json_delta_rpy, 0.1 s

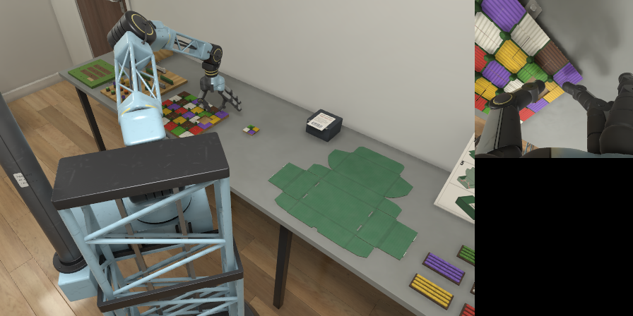R 827 -280 60, -1 0 -100, -22 -98 0, 33, tips 0 -29 175, 30 119 162, 0 27 178, -30 119 162. Base. Camera -589 -61 999, 73 -17 -66, -24 -97 -2

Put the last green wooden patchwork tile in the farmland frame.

{"arm": {"position": {"x": -14.4, "y": -13.7, "z": 0.6}, "rotation": {"roll": 0.0, "pitch": 0.0, "yaw": 0.2}, "grip": 0.22, "ring": {"ring_x": 0.0, "ring_y": 1.2, "ring_z": -0.9}}}
